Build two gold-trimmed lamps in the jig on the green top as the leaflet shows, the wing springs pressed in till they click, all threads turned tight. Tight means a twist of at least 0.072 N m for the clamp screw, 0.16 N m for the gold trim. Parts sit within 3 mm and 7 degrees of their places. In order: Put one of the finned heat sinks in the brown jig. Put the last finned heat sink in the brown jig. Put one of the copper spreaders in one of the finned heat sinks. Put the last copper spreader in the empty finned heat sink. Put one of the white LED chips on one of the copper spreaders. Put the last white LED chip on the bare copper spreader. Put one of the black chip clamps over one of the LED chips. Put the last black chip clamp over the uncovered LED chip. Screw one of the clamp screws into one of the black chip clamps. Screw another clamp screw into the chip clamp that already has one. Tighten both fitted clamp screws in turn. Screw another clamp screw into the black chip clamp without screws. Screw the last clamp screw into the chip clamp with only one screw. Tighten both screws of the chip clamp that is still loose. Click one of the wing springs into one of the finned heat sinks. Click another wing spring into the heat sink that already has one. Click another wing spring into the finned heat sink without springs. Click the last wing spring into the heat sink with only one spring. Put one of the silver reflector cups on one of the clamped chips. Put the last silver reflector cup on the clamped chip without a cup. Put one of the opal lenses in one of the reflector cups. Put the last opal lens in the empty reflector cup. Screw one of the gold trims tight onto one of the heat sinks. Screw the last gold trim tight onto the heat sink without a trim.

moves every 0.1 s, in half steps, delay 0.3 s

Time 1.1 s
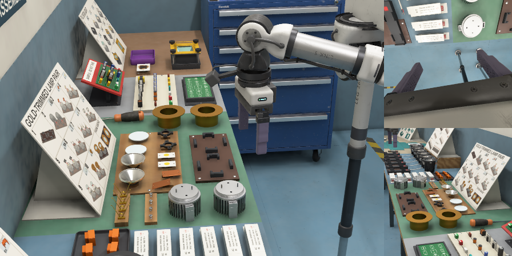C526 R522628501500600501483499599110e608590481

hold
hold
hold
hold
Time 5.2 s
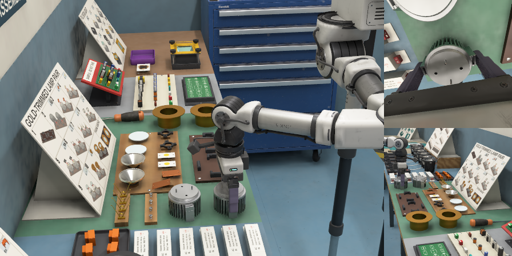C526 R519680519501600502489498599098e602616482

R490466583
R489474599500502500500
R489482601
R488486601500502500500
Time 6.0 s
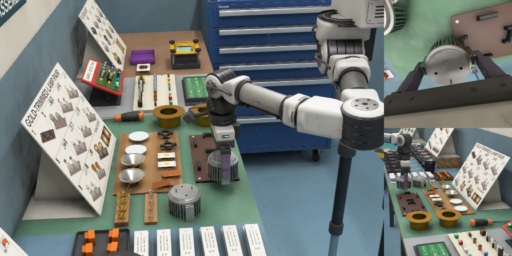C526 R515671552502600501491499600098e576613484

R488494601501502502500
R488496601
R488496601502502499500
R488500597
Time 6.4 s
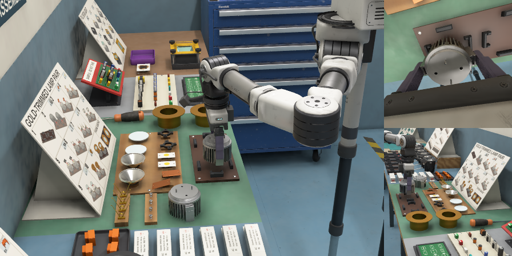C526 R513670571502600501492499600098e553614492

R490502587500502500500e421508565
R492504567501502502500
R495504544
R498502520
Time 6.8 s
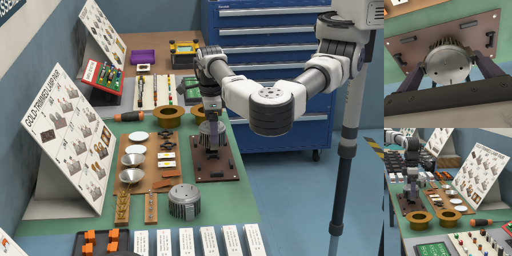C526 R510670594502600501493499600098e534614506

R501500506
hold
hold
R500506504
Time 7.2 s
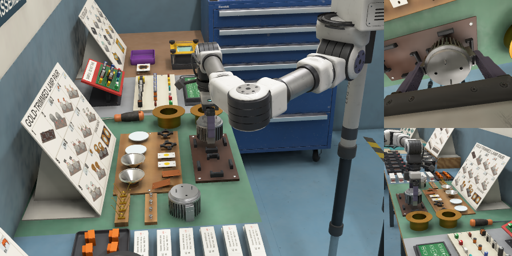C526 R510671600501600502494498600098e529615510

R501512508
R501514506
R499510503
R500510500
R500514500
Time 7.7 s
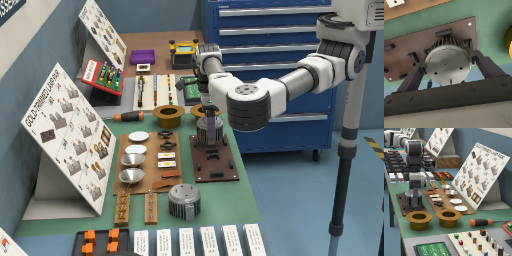C526 R510673601501600502494498600098e528616511

R500516500
R500516500
R500510500
R500504500
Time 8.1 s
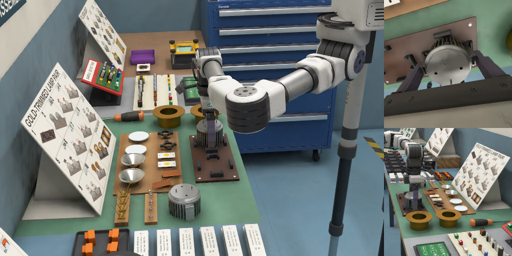C526 R510676601501600502494498600098e529618511

hold
hold
R500500500500500500510
hold
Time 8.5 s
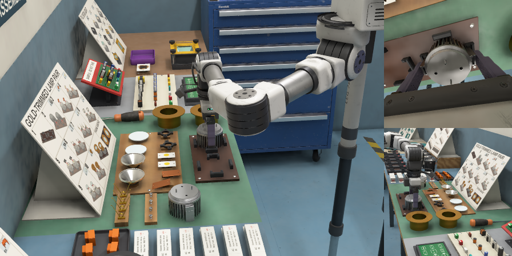C526 R510678601501600502494498600098e529618512

hold
hold
hold
hold
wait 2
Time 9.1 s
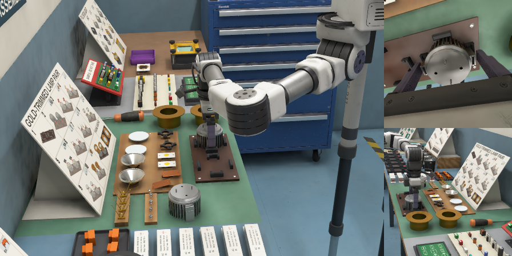C526 R510678601501600502494498600108e529618512

R500486500
R499468498
R499450494500498500500
R496442482500494500500e510478489
R489446450500494500500
R484456418499494498500
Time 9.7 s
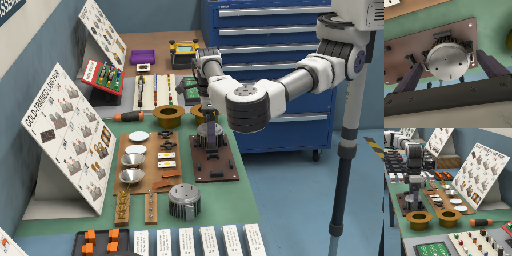C526 R510672601501600502493498600108e529615511

R479468398497494499500
R477476392498494501500
R477486392500494500500e584500442
R476492390500494500500e579506452
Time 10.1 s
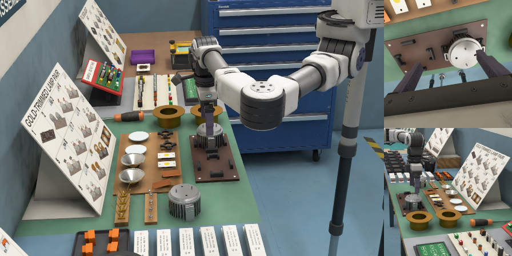C526 R506662583501600501488499599108e539611501

R476498390498494501500
R478498390498494501500
R478502390499492498500
R475504389499492498500
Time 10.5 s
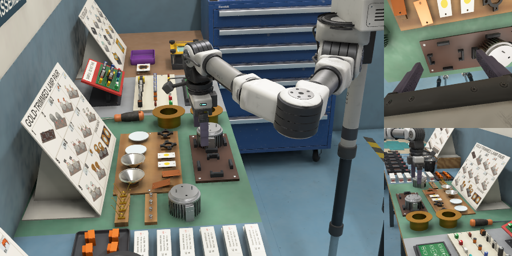C526 R501660560501600502484499599108e557611490

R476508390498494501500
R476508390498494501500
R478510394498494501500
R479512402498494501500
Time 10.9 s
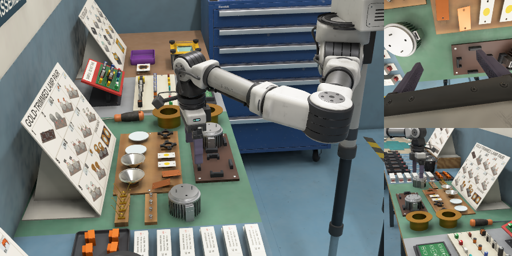C526 R496661539501600502480499598108e569611485

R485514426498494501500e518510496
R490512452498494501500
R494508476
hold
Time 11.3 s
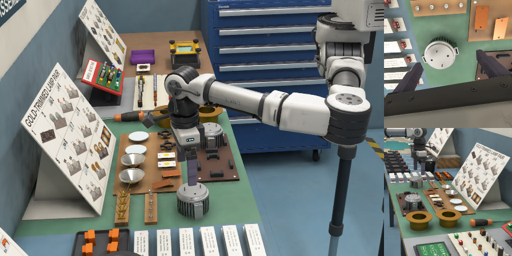C526 R492664519501600501475499597108e576612484

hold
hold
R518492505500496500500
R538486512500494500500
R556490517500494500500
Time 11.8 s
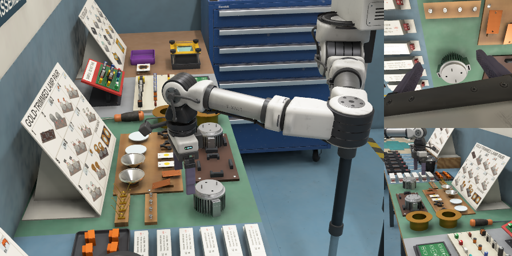C526 R492665516501600501474500597108e576613484

R563500520502494499500
R553510516501492497500
R535514511499492498500
R518510505
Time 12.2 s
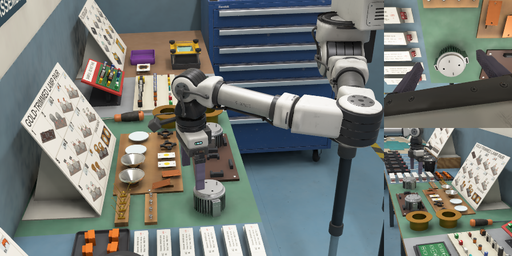C526 R500663519500600501470500596108e585612482

hold
R500500500502500499500
hold
hold
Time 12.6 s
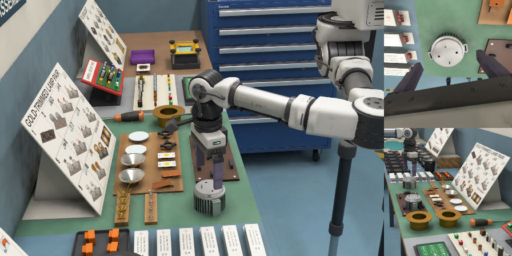C526 R507665520501600500466500594108e588613482

hold
R499532498
R499562498
R499572498e506544504
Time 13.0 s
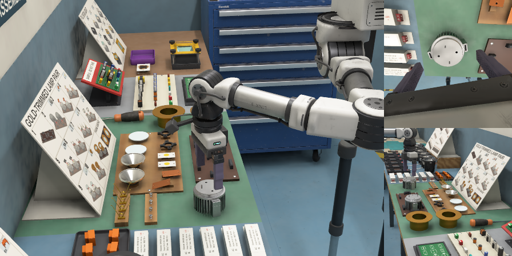C526 R507665520501600501466499594108e588613482

R500560500500502500500
R500536500
R500514500
R500502500
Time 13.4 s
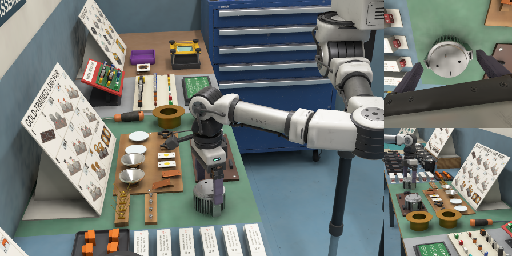C526 R507678520502600501467499594108e589620483

hold
R500500500500500500480
hold
hold
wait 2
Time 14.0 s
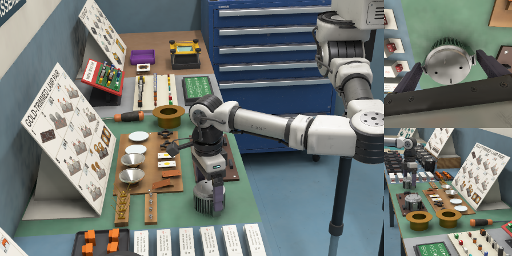C526 R507680520502600501467499594108e589621483

hold
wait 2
R502486514498504501500
R505472531498510501500
R508466558501512502500
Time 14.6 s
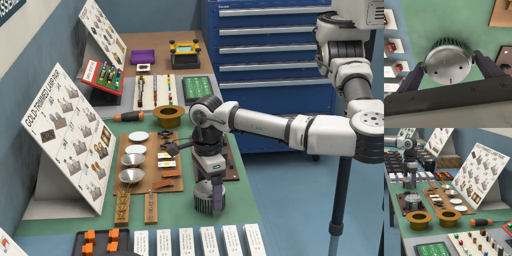C526 R507680520502600501467499594098e589621483

R508468579503512501500
R510474592500512500500
R511478596500512500500e443498510
R512482597500512500500
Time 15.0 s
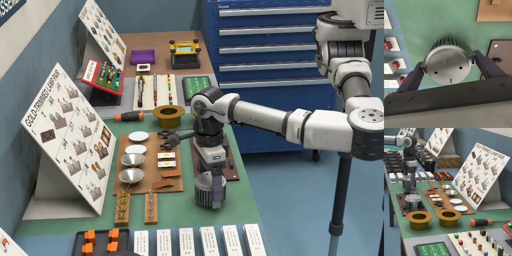C526 R508675529501600501473499596098e585619483

R512484597500514500500
R511488591500514500500
R510492583502512499500
R508498562503512501500
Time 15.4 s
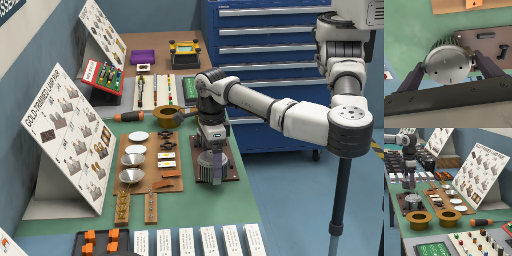C526 R510670552501600500484500599098e572618485

R504502540501512502500
R502502519e485510506
hold
hold
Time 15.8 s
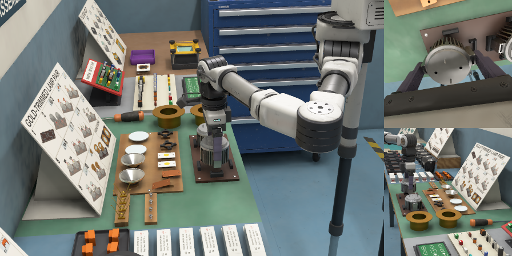C526 R512670565500600501492499600098e561617489

hold
R499508498
R499516498500502500500
R499514498
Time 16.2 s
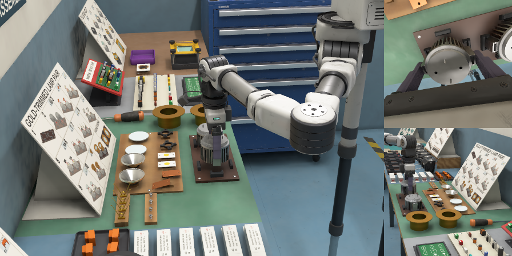C526 R512670566500600501493499600098e560619489

R500510500
R500510500
R500514500
R500516500
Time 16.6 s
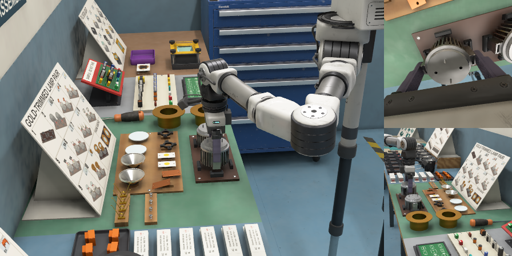C526 R512673566500600501494499600098e561620489

R500516500
R500510500
R500504500
R500500500
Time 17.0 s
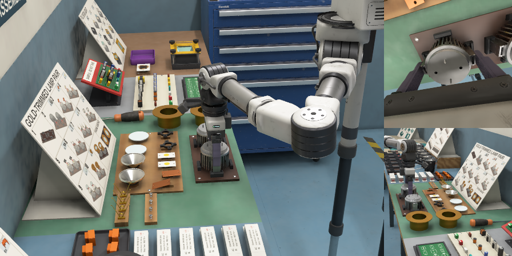C526 R512677566500600501494499600098e561621489

hold
hold
hold
R500502500500500500510
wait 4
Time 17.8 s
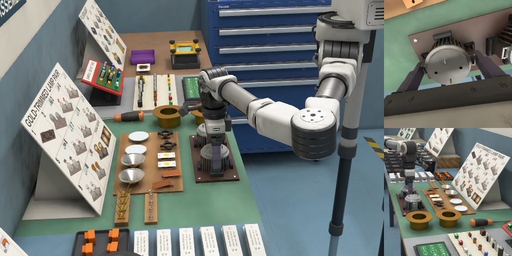C526 R512678566501600501494499600098e561622489

hold
R500486500
R499468498
R496450495500502496500
R488442492500502489500
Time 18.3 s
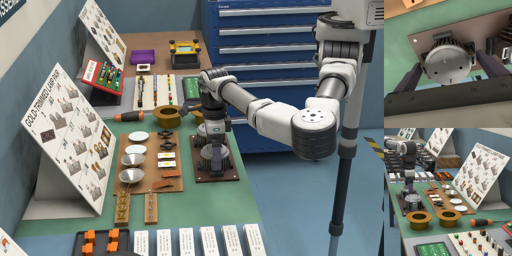C526 R512678566501600501494499600108e561621489

R462444477501502487500e475476509
R437454460501504487460e475466509
R419480450501504487460e472466510
R411508447501502487460
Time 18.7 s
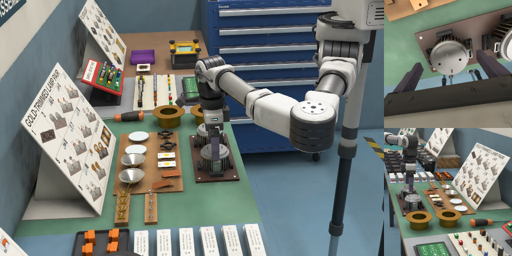C526 R508666564506600501495500600108e558615490

R411530445501502487460
R413540446500504489460
R419548450500504489471
R429550457500504489500
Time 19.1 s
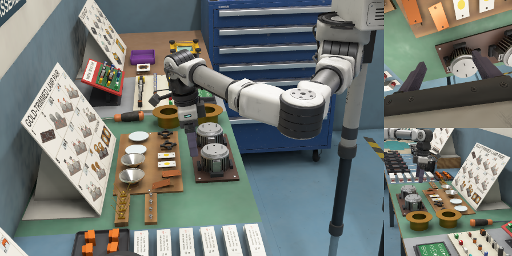C526 R493665554515599502497499600078e550612493

R447544469499504487500
R467534480498502490500
R484520489498502495500
hold
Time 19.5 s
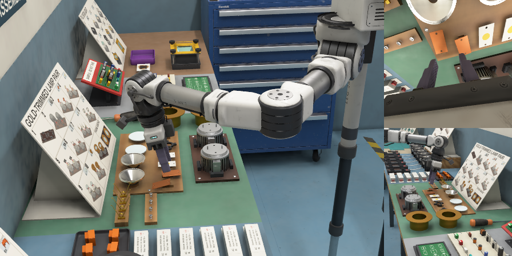C526 R476675544526597502500498600042e541615500

hold
hold
R504512500500498500500
R507526501
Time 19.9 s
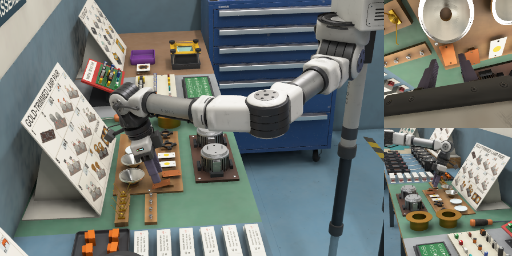C526 R474677542528596501501499600042e538616502

R508530503500496500500
R507524501501496502500
R504516500
R503508501
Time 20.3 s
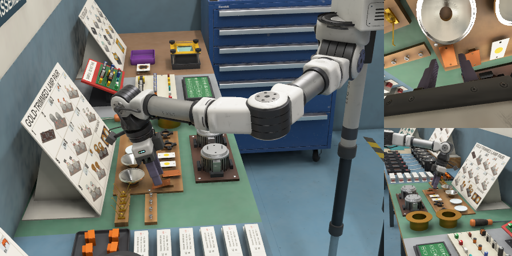C526 R475681543528596501500499600042e539618501

hold
R500500500
R500500500500500500479
hold
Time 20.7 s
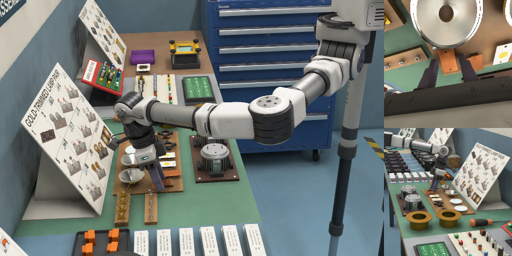C526 R476684543528596502499499600042e540619501

hold
hold
hold
hold
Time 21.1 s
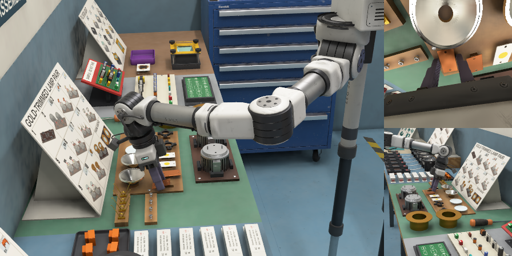C526 R476684543528596502499499600029e540619501

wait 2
R500492500
R500484500
R509474505500500504500
R523470512500498509500
R542462525500498511500
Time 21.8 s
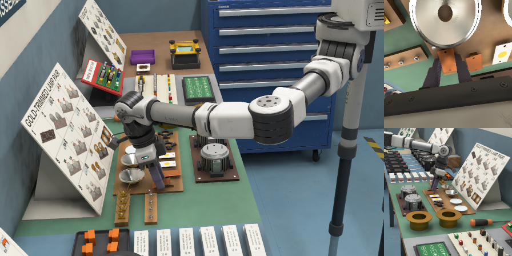C526 R476682543527596502499499600029e540618501

R558456538501498513500
R569454544501498513500e544488472
R575458548500496511500e542490475
R579460551500496511500e539494479
